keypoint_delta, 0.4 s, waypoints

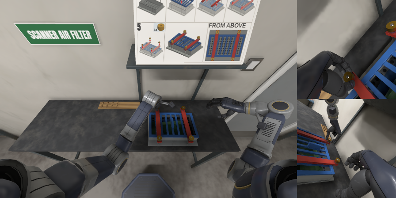R 376 504 341, -31 93 21, -76 -38 53, 65, tips 15 7 124, 21 86 126, 4 87 125, -12 87 122, -28 89 109. L 61 586 434, 0 100 0, -30 0 -95, 17, tips 19 -29 124, 24 -62 125, 6 -61 125, -10 -43 55, -22 -42 51. Base. Head 0 49. Camera 685, 0 75 66, 100 0 0

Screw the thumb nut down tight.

R500500500497498502503502498t500500500i500500500m500500500r500500500l500500500 L500500500503499515497499485t491468486i497517494m499513494r500500500l500500500 B500500500
